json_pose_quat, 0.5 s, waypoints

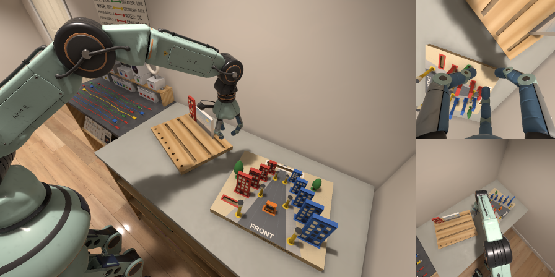R 571 -299 210, 4 0 -100, 100 0 4, 39, tips 0 -28 146, 24 14 147, -24 14 147. Base. Camera 98 -599 683, 57 47 -67, 62 -79 -3
{"arm": {"position": [0.571, -0.299, 0.210], "rotation": [0.011, 0.707, 0.707, 0.014], "gripper": 0.039, "thumb": [0.000, -0.028, 0.146], "index": [0.024, 0.014, 0.147], "middle": [-0.024, 0.014, 0.147]}, "base": [0.000, 0.000, 0.000]}

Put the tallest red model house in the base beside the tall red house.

{"arm": {"position": [0.656, -0.141, 0.215], "rotation": [0.059, 0.757, 0.649, 0.052], "index": [0.023, 0.014, 0.146], "middle": [-0.023, 0.014, 0.146]}}
